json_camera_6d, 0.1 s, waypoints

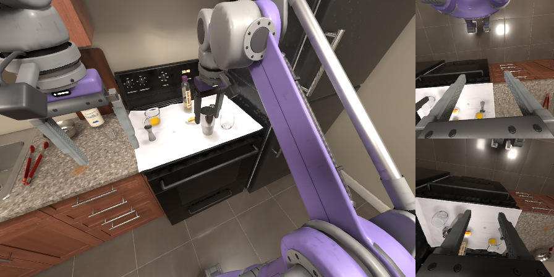R -2 -69 496, -9 60 80, -89 32 -34, 56. L -186 21 293, 0 70 72, -90 31 -30, 80. Camera 673, 0 -70 -72
{"right": {"position": [-0.002, -0.069, 0.496], "rotation": [0.455, 0.737, -0.499, -0.885, 0.317, -0.339], "gripper": 0.056}, "left": {"position": [-0.186, 0.021, 0.293], "rotation": [0.427, 0.647, -0.632, -0.904, 0.305, -0.298], "gripper": 0.080}}

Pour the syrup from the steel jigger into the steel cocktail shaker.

{"right": {"position": [-0.069, -0.060, 0.572], "rotation": [0.473, 0.840, -0.268, -0.848, 0.351, -0.397], "gripper": 0.056}, "left": {"position": [-0.186, 0.021, 0.293], "rotation": [0.427, 0.647, -0.632, -0.904, 0.305, -0.298], "gripper": 0.080}}
